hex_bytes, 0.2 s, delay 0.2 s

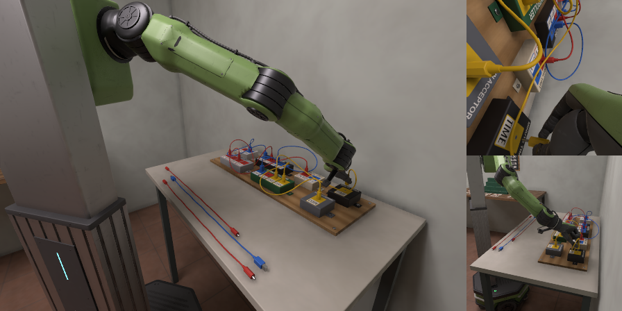R 390 364 692, 72 67 16, -25 3 97, 0, tips 16 36 124, 16 58 125, 7 44 65, -10 38 58. Base. Camera 1258, -1 36 93, 100 2 0

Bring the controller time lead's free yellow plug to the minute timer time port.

7FF8007FA80E80E808FFF800800800800800800800800800800800800800800800
